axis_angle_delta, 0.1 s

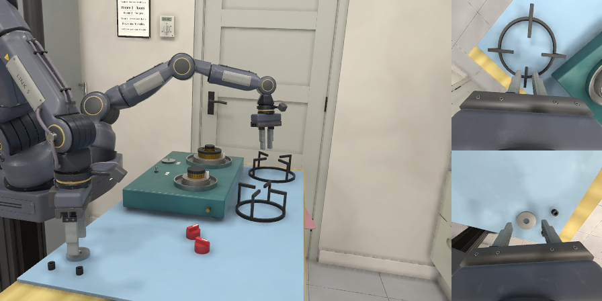R 350 -392 904, 0 0 -100, 38 -93 0, 62. L 665 335 972, 9 -10 -99, -74 -67 0, 23. Base. Camera 763 -989 1274, -18 95 -24, 98 20 5

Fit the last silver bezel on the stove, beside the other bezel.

right position: -0.1 0.1 -0.3
left position: 0.0 0.0 0.0; rotation: -0.99 0.11 -0.03 0.1
